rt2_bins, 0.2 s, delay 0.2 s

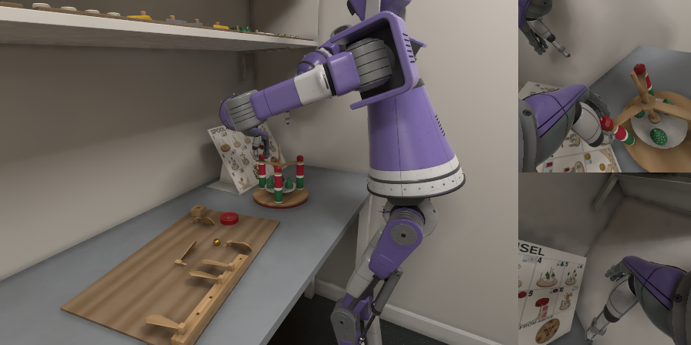R 490 -284 292, 27 -33 -91, 58 -70 42, 96, tips 15 -12 123, 21 106 124, 4 106 125, -13 107 122. L 471 -41 157, 0 -1 -100, 12 99 -1, 30, tips 15 -24 125, 24 -69 125, 6 -70 125, -10 -41 66. Base. Camera -171 945 501, 52 -79 -33, -84 -54 -4

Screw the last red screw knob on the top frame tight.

0 128 128 128 128 128 128 0 128 128 128 128 128 128 128 128 128 128 128 128 127 128 128 129 130 188 176 128 128 128 128 128 128 128 128 128 128 128 128 128 128 128
